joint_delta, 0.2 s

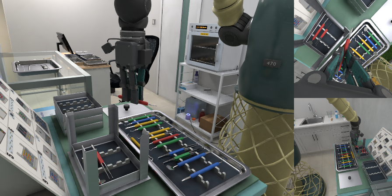R joints 142 8 12 101 -21 -44 97, 770 -180 184, -1 -1 -100, -97 -23 1, 9. Torso joints 660. Camera 1109 224 375, -66 -67 -35, -72 69 3

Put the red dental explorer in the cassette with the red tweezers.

R458465485414553474607497
